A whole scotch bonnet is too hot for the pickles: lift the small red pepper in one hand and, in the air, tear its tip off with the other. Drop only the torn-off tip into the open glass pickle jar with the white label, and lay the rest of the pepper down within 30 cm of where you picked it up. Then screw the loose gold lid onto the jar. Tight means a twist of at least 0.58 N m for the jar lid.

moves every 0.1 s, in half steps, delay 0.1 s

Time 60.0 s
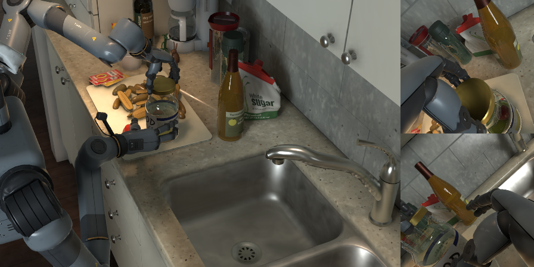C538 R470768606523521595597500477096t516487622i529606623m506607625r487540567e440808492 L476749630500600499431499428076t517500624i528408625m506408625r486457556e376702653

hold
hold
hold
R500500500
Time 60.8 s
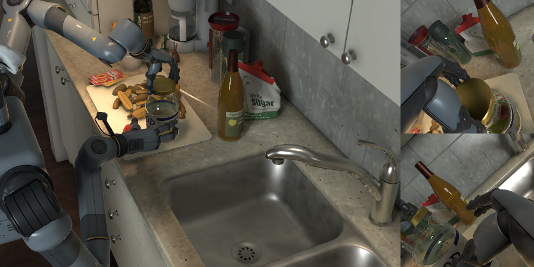C538 R470768606523521595597500477096t516487622i529606623m506607625r487540567e440808492 L476749630500600499430499428076t517500624i528408625m506408625r486457556e376702653

hold
hold
Ri500501500
Rt500494498i501507497m500504498r500500504
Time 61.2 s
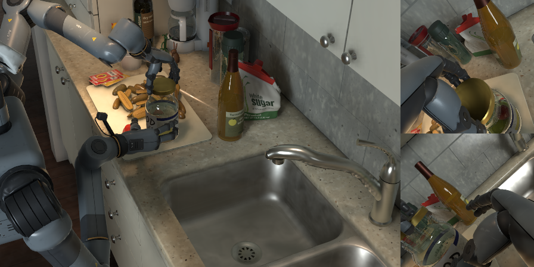C538 R470768606523520595597500477096t516487622i529606623m506607625r487540567e439808492 L476749630500600499430499428076t517500624i528408625m506408625r486457556e376702653

Rt500487493i502515491m500512493r500508526
Rt500480488i502519486m500517488r497543546
Rt501483487m500516488r493580533
Ri501510490r493579507
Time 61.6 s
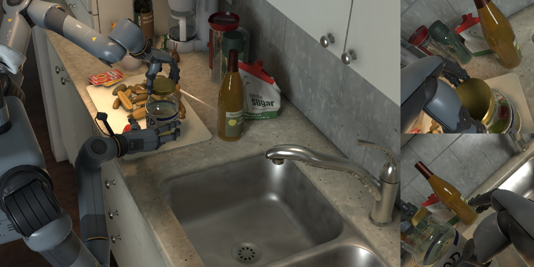C538 R470768606523521595597500477096t516473615i531620617m506618618r487551597e439808492 L476749630500600499430499428076t517500624i528408625m506408625r486457556e376702653

Rm500508494
Rr498517492
Rt500499499i500501499
R500502506t500505504i499493505m500494505r501495505
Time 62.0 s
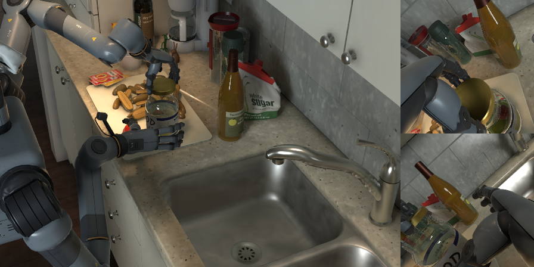C538 R470768606523521595597500477096t517464607i532630607m506630608r480629605e439808492 L476749630500600499430499428076t517500624i528408625m506408625r486457556e376702653

R502504515t500508508i499488510m500488510r501489509
R506510532t500510509i499495505m500495504r501494505
R511516553t499507505i500495503m500498501r501494504
R516518566t499501501i500496503m500496503e511488548
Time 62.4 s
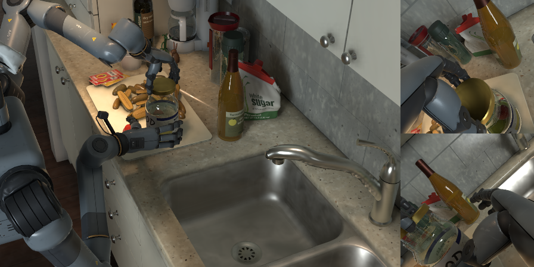C538 R471769609523520595597500477096t517472614i531621614m506622615r480622612e440807495 L476749630500600499430499428076t517500624i528408625m506408625r486457556e376702653

R516518566t500501501r500497503e514484547
R514516559
R512512549i500497501m500499500
R508508536t500504501i499495503m500495503r501495503
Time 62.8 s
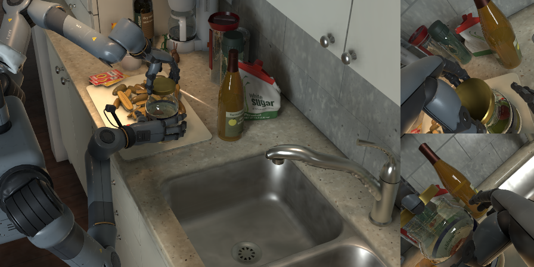C538 R474773623523521595597500477096t517476617i530618617m506619618r481619614e442805505 L476749630500600499431499428076t517500624i528408625m506408625r486457556e376702654

R504504522t500499499i500500499m500499500r500499500
R503502511t500499499m500501500
R502500504r500502498
hold
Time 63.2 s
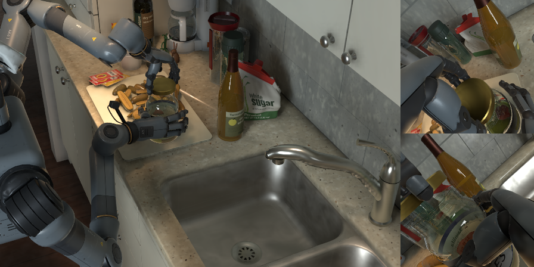C538 R476774629523521595597500477096t517476617i530615617m506617619r481617615e442803509 L476749630500600499430499428076t517500624i528408625m506408625r486457556e376702653

hold
Rt500501500i500500501m500497502r500498501
Rt500504501i500497502m500494503r500496503
Ri500496503m500494503
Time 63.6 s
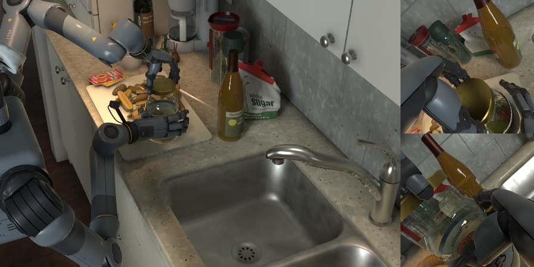C538 R476774629523521595597500477096t517476617i530617617m506618619r481617615e442803510 L476749630500600499430499428076t517500624i528408625m506408625r486457556e376702654

Rt500504502i499495503m500494503r500496503
Rt500498500i499496503m500495503r500495503
Rt500498499i499495503m500495502r501495503
Rt500497498i499494503m500495501r501495503
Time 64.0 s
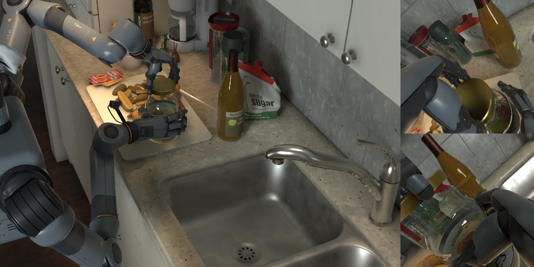C538 R475774629523521595597500477096t517479618i530612620m506610623r482612619e442803510 L476749630500600499430499428076t517500624i528408625m506408625r486457556e376702654

Rt500498499i499494503m500495501r501495501
Rt500498499i499495502m500495500r501494501
Ri500501499m500494500r500495500
Rm500495500r500495500
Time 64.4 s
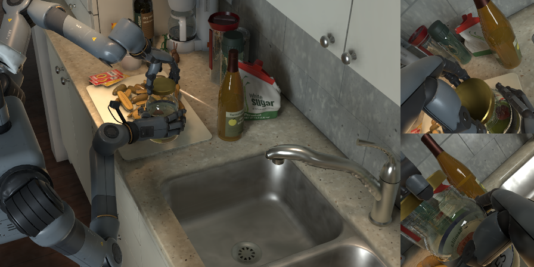C538 R476774629523521595597500477096t517476616i529606623m506603624r482605621e442803510 L476749630500600499430499428076t517500624i528408625m506408625r486457556e376702654

Ri500502499m500494500r500495500
Ri500502499m500495500r500495500
Rt500504501i500499500m500499500r500499500
Rt500515505i500493502m500496500
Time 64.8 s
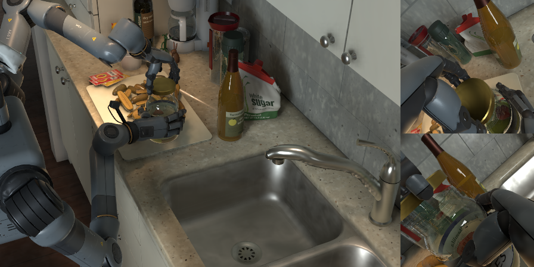C538 R476774629523521595597500477096t517477616i529608622m506598624r483598621e442803510 L476749630500600499430499428076t517500624i528408625m506408625r486457556e376702654

Rt500526508i499486504m500492501r500497500
Rt500526506i499485503m500489500r500495501
Rt500522504i499487503m500481499r500493501
Rt500525504i499484504
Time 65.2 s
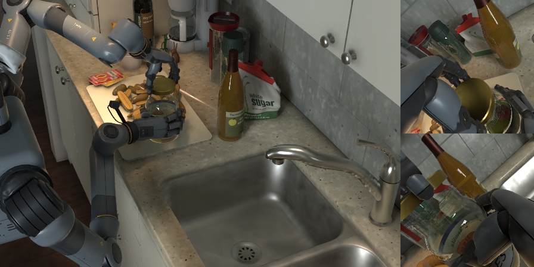C538 R475774629523521595597500477095t517488621i529601624m506598625r483598621e442803510 L476749630500600499430499428076t517500624i528408625m506408625r486457556e376702654

hold
Ri499483504
hold
L499504501
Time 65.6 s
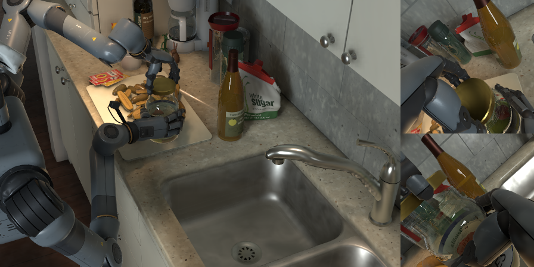C538 R476774629523520595597500477096t517487621i529603624m506597625r483597621e442803510 L476749630500600499430499428076t517500624i528408625m506408625r486457556e376702654

L497510503
L497516503
L497520500
R500500500499500501500 L497520500
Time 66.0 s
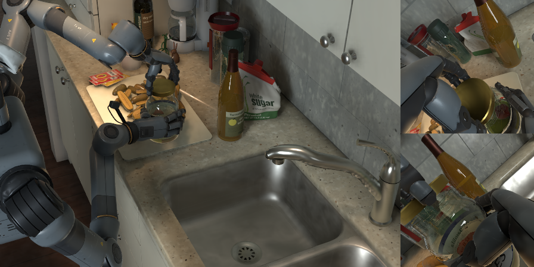C538 R476774629523520595597500477096t517487621i529605624m506597625r483597621e442803509 L476751630500600499430499428076t517500624i528408625m506408625r486457556e375703654

Rt500524504 L500518500
L501514501
Ri498478505 L500510500
Rt500525504i499479505r500495501 Lt500479500i500511501
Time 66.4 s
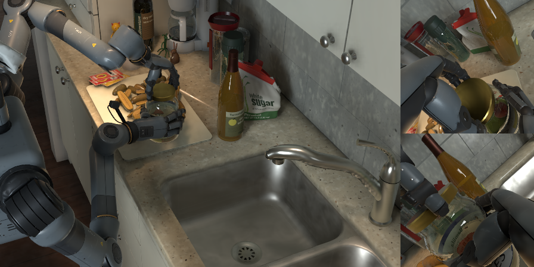C538 R475774629523521595597500477096t517485621i529605624m506597625r483598621e442803510 L476754630500600499430499428076t518500624i528408625m506408624r486457556e375704654

hold
R501500501 L499506501
hold
hold
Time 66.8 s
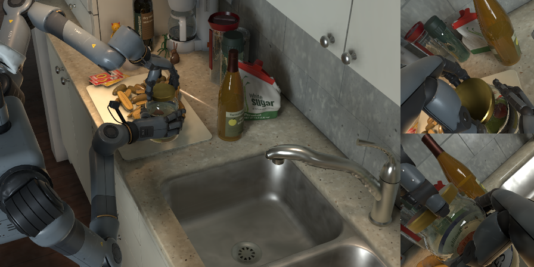C538 R475774629523520595597500477096t517485621i529606623m506597625r483598622e442803510 L475755630501600499430500428076t517500624i528408625m506408624r486457556e375704654

Rt500524504i498477505m500483499
hold
hold
hold
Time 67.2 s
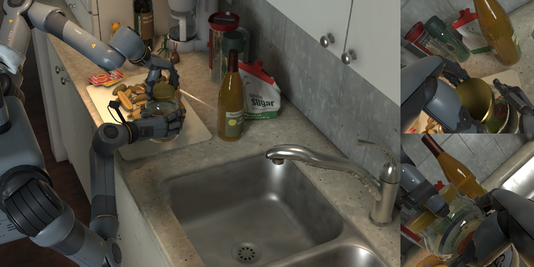C538 R475774629523520595597500477096t517485621i529607623m506597625r483598622e442803510 L475755630501600499430500428076t517500624i528407625m506408624r486457556e375704654

hold
Rt500523504i498476505
hold
hold
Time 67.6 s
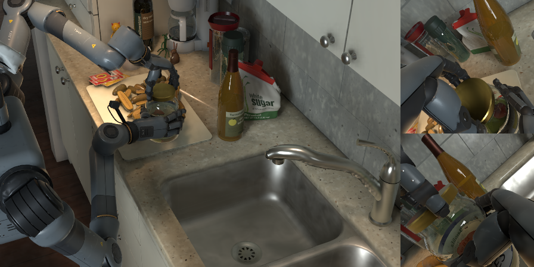C538 R475774629523520595597500477096t517485621i529607623m506597625r483598622e442803510 L475755630501600499430500428076t517500624i528407625m506408624r486457556e375704654

hold
Lt499479500i500511501
Rt500522504i498475505
hold
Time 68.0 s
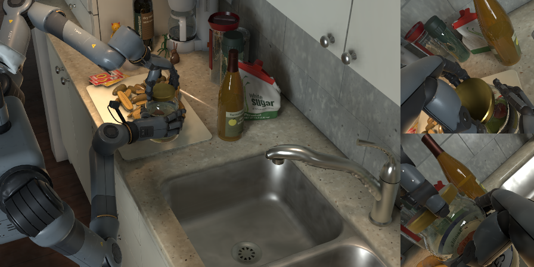C538 R475774629523520595597500477096t517485621i529607623m506597625r483598622e442803510 L475755630501600499430500428076t517500624i528407625m506408624r486457556e375704654

hold
hold
hold
hold
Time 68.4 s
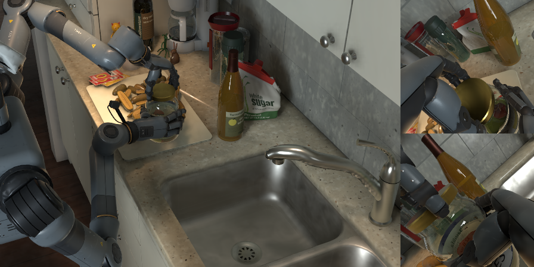C538 R476774629523520595597500477096t517485621i529607623m506597625r483597622e442803510 L475755630501600499431500428076t517500624i528408625m506408624r486457556e375704654

hold
hold
hold
Ri498474505
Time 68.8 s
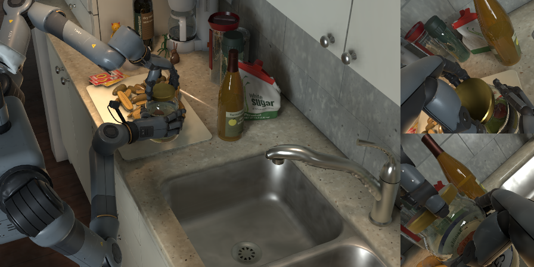C538 R476774629523520595597500477096t517485621i529607623m506597625r483597622e442803510 L475755630501600499431500428076t517500624i528408625m506408624r486457556e375704654

hold
hold
hold
hold
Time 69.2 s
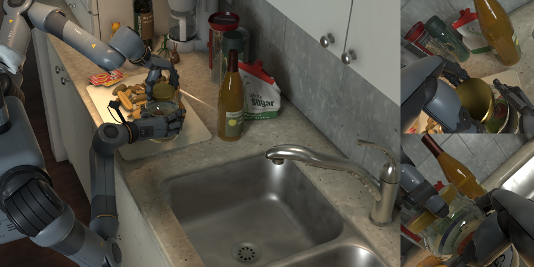C538 R476774629523520595597500477096t517484621i529606623m506597625r483597622e442803510 L475755630501600499431500428076t517500624i528408625m506408624r486457556e375704654

Li500511500
Li500511500
Li500511501
Li500511501
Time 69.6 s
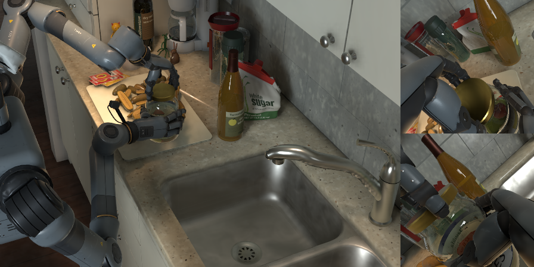C538 R476774629523520595597500477096t517484621i529606623m506597625r483597622e442803510 L475755630501600499431500428076t517500624i528408625m506408624r486457556e375704654

Li500511501m499511500
Rt501522504i497473505r500496501 Li500511501m499511500
Li500511501m499511500
Li500511500m499511499
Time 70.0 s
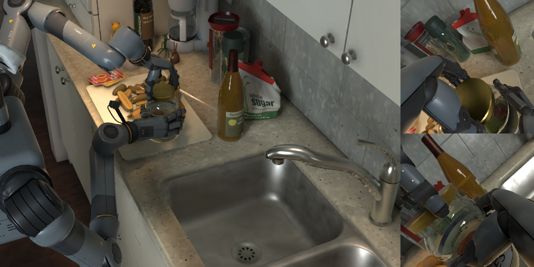C538 R476774629523520595597500477096t517484621i529606623m506597625r483597622e442803510 L475755630501600499431500428076t517500624i528408625m506408625r486457556e375704654

Li500511500m499511499
Li500511500m499511499
Rr500497500 Li500511501
Li500511501m499511500
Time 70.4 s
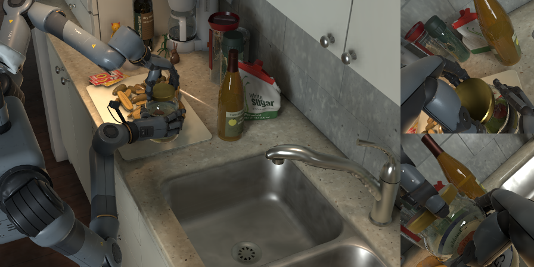C538 R476774629523520595597500477096t517484621i529606623m506597625r483597622e442803510 L475755630501600499431500428076t517500624i528408624m506408624r486457556e375704654

Li500511501m499511500
Li500511501m499511500
Li500511501
Li500511500m499511499
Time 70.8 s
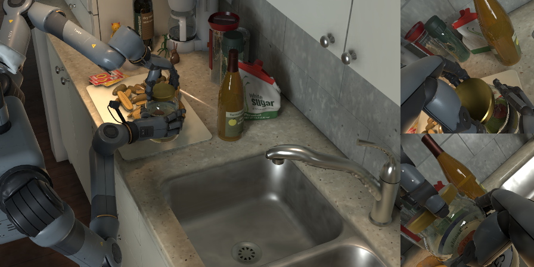C538 R476774629523520595597500477096t517484621i529606623m506597625r483598622e442803510 L475755630501600499431500428076t517500624i528408625m506408625r486457556e375704654

Li500511500m499511499
Li500511500m499511499
Li500511501
Rt501523504i497472505m500484499r500496500 Li500511501
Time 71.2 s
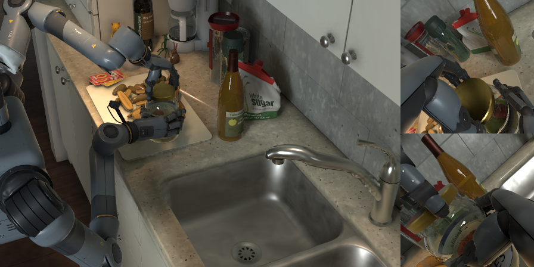C538 R476774629523520595597500477096t517484621i529606623m506597625r483598622e442803510 L475755630501600499431500428076t517500624i528408624m506408624r486457556e375704654

Li500511501m499511500
Li500511501m499511500
Li500511501m499511500
Li500511501m499511500
